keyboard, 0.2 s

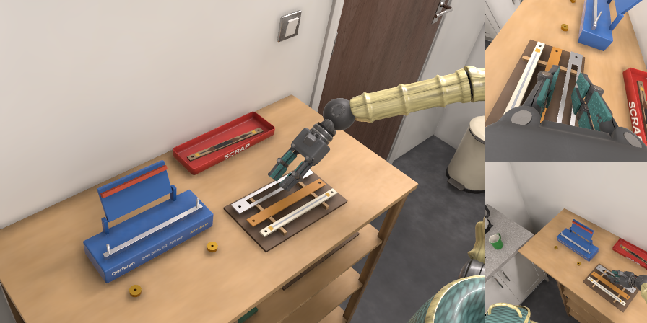R 198 969 985, -60 66 -45, -62 -2 79, 34. Base. Camera 1054, 6 68 73, 100 -9 0

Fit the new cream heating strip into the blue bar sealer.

> d11 s15
